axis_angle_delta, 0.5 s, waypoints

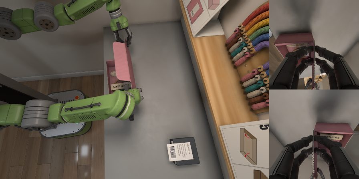R 708 -159 172, 20 41 -89, -98 6 -20, 0, tips 18 -7 146, 18 5 146, -18 5 145, -18 -7 146. L 714 149 172, 18 -41 -89, 98 1 20, 0, tips 19 6 146, 18 -6 146, -18 -6 146, -18 6 146. Base. Camera 695 -366 799, 3 35 -94, 99 -16 -2

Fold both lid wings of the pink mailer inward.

right position: -2.2 0.8 -0.3; rotation: 0.19 0.03 -0.98 33.6; thumb: 0.0 2.3 -1.4; index: 0.0 -3.5 -2.5; middle: 0.0 -3.1 -2.1; ring: 0.0 3.4 -2.2
left position: -2.3 -0.7 -0.3; rotation: -0.19 0.03 0.98 33.6; thumb: 0.0 -2.4 -1.5; index: 0.0 3.5 -2.4; middle: 0.0 3.2 -2.2; ring: 0.0 -3.5 -2.3
base: 0.0 0.0 0.0
